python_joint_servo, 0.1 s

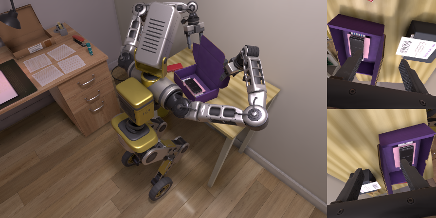R joints 132 65 -102 111 -53 88 -25, 370 -213 194, 8 37 -93, -97 24 1, 69. L joints 128 32 -111 84 -40 83 -58, 447 90 194, -10 -36 -93, 97 -26 -1, 70. Torso joints 244. Base. Camera -413 -624 940, 41 48 -77, 76 -65 -1
right.servo_j([2.296, 1.127, -1.774, 1.941, -0.930, 1.537, -0.441])
right.gripper.move(0.069)
left.servo_j([2.233, 0.555, -1.933, 1.460, -0.697, 1.454, -1.009])
left.gripper.move(0.070)
torso.move(0.244)
base.move(0.000, 0.000, 0.000)

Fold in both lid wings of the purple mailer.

right.servo_j([2.288, 1.112, -1.773, 1.924, -0.933, 1.533, -0.448])
left.servo_j([2.228, 0.550, -1.932, 1.444, -0.699, 1.460, -1.018])
base.move(-0.003, 0.000, -0.004)
